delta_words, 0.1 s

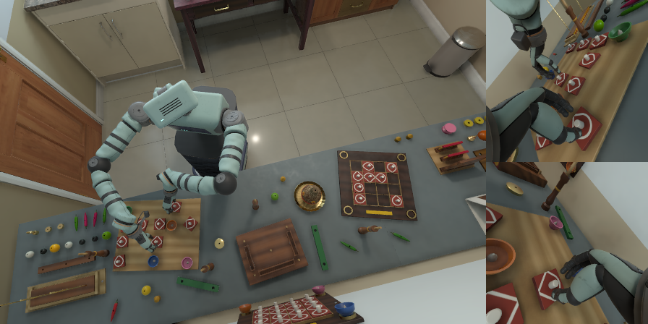R -506 1129 22, 0 100 0, 46 0 -89, 29, tips 13 19 105, 21 60 106, 6 60 106. L -429 1129 197, 1 100 0, 30 0 95, 29, tips 12 -19 105, 20 -60 106, 5 -60 106. Base. Camera 1182, -6 94 35, 100 7 0

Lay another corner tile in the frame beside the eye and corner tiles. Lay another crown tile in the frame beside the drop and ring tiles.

R right 3 down 12 close 14t500508500i499494500m499494500 L right 2 down 13 near 1 close 13t501494500i500508500m500506500 B500500500
